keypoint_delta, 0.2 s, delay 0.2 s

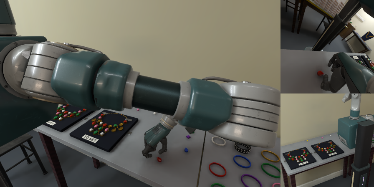R 50 472 448, -1 100 1, -92 -1 -38, 17, tips 18 25 107, 17 69 108, 6 43 74, -10 40 66, -22 39 59. Base. Camera 491, -1 39 92, 100 3 0

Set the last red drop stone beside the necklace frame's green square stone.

R514506491497501500507501500t500500500m500500500l500500500 B500500500
